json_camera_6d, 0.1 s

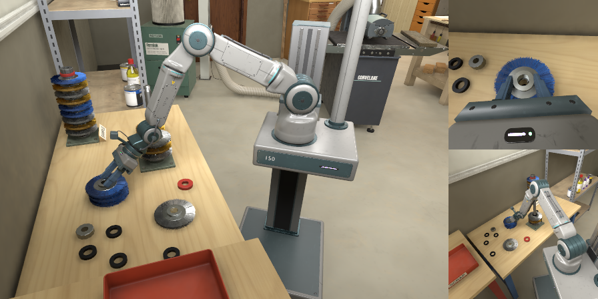R -411 104 1091, -68 74 1, -48 -46 75, 44. Base. Camera 730, 1 -85 -52
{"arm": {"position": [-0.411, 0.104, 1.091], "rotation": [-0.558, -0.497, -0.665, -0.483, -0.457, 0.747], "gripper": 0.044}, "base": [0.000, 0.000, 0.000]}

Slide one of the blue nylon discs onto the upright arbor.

{"arm": {"position": [-0.406, 0.098, 1.091], "rotation": [-0.554, -0.504, -0.663, -0.475, -0.463, 0.749], "gripper": 0.034}, "base": [0.000, 0.000, 0.000]}
